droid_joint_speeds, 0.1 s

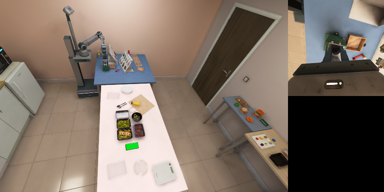R joints -32 66 -86 123 71 74 167, 426 -185 187, 0 0 -100, 96 27 0, 25. Torso joints 594. Base. Camera 451 -2323 1430, 27 64 -72, 96 -25 13

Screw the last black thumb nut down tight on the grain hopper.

[0.00, 0.00, 0.00, 0.00, 0.00, 0.00, 0.01, 0.68, 0.000, 0.000, 0.000, 0.00]
